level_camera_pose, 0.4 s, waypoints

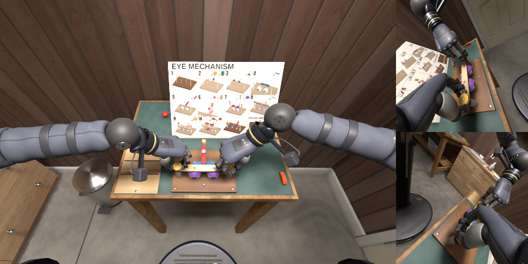R 104 519 254, 0 100 -2, -97 -1 -25, 0, tips 24 43 121, 23 57 124, 6 60 125, -10 43 57, -22 41 52. L -69 520 267, 0 100 0, -95 0 -32, 22, tips 14 -29 124, 24 -66 125, 5 -66 125, -10 -43 56, -22 -42 51. Base. Head 0 52. Camera 1473, 0 79 62, 100 0 0
R526630314500600498403499475000t500500500i500500500m500500500r500500500l500500500 L483630317500600500405500468022t500500500i500500500m500500500r500500500l500500500 B500500500 E500500

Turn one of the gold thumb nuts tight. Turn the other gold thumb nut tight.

R526630314500600499403500475049t489468503i500520501m500516501r500498509l500498506 L483630317500600500405500469033t500508500i500493500m500493500l500500501
